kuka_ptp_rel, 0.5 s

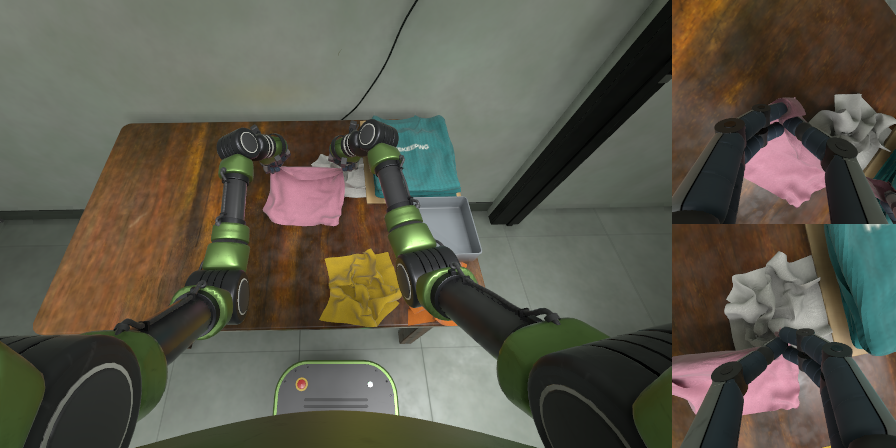R joints -12 31 69 37 -67 100, 732 -25 127, 37 2 -93, -16 -98 -8, 0, tips 0 -6 146, 12 4 147, -12 5 148. L joints 1 24 79 34 -63 112, 730 181 128, 36 5 -93, 54 -83 16, 0, tips 0 7 146, 12 -5 148, -12 -6 147. Torso joints 621. Base. Head 0 60. Camera 102 1 859, 50 0 -87, 0 -100 0

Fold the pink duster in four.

R: PTP_REL {A1 -1.66, A2 -2.02, A3 12.54, A4 -2.52, A5 -7.54, A6 8.81}
L: PTP_REL {A1 1.08, A2 -2.52, A3 13.08, A4 -2.82, A5 -7.51, A6 9.16}
